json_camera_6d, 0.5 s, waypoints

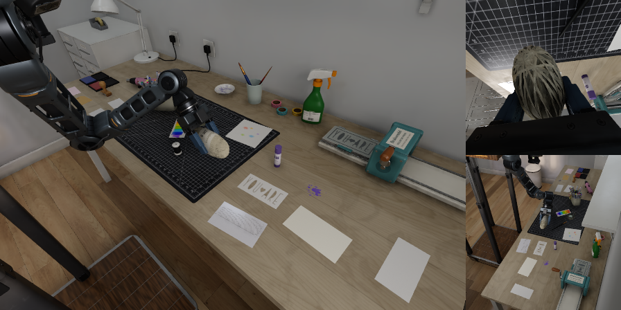R -71 -34 813, 48 83 27, 63 -54 56, 61. Camera 624, -6 -74 -67
{"arm": {"position": [-0.071, -0.034, 0.813], "rotation": [-0.611, 0.103, 0.785, 0.626, -0.544, 0.559], "gripper": 0.061}}

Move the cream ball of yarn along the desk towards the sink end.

{"arm": {"position": [0.038, -0.007, 0.772], "rotation": [-0.620, 0.118, 0.776, 0.601, -0.564, 0.567], "gripper": 0.058}}
